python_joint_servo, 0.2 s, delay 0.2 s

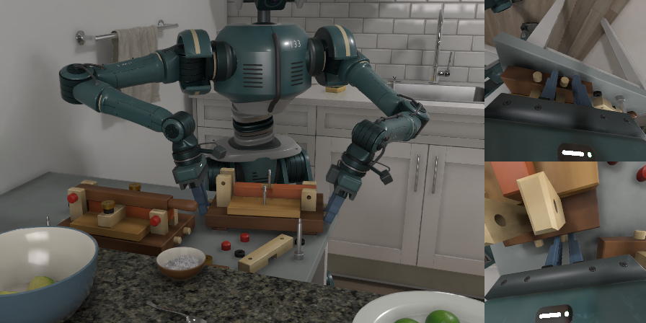R joints 75 75 -97 126 -101 61 -15, 354 -257 31, 9 24 -97, 91 -41 -1, 13. L joints 60 20 -66 80 80 -86 -61, 476 17 29, -16 -35 -92, 91 -41 0, 28. Torso joints 404. Base. Camera 1537 -494 543, -91 26 -31, 27 96 -1
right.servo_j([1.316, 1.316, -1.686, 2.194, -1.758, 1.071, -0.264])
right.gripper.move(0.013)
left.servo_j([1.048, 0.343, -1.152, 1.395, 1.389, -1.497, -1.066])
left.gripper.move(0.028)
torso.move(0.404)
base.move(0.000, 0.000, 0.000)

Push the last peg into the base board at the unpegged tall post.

right.servo_j([1.315, 1.317, -1.686, 2.194, -1.756, 1.069, -0.267])
right.gripper.move(0.029)
left.servo_j([1.046, 0.345, -1.150, 1.396, 1.392, -1.496, -1.066])
